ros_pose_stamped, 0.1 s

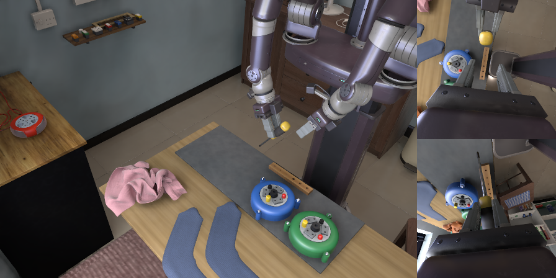R 343 -45 197, -3 42 -91, -100 0 4, 29. L 333 68 273, 0 -49 -87, -100 0 0, 50. Base. Camera 1125 474 976, -50 -55 -67, -74 67 0
right_pose: {position: {x: 0.3425, y: -0.0447, z: 0.1968}, orientation: {x: -0.687, y: 0.694, z: 0.166, w: 0.139}}
right_gripper: {position: 0.0295}
left_pose: {position: {x: 0.3328, y: 0.0677, z: 0.2735}, orientation: {x: 0.685, y: -0.683, z: 0.180, w: 0.177}}
left_gripper: {position: 0.0497}
base: {forward: 0.0000, left: 0.0000, turn_left: 0.000}

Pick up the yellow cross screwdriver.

right_pose: {position: {x: 0.3439, y: -0.0337, z: 0.2049}, orientation: {x: -0.684, y: 0.692, z: 0.168, w: 0.159}}
right_gripper: {position: 0.0147}
left_pose: {position: {x: 0.3414, y: 0.0387, z: 0.2946}, orientation: {x: 0.684, y: -0.683, z: 0.184, w: 0.179}}
base: {forward: 0.0001, left: 0.0000, turn_left: 0.000}
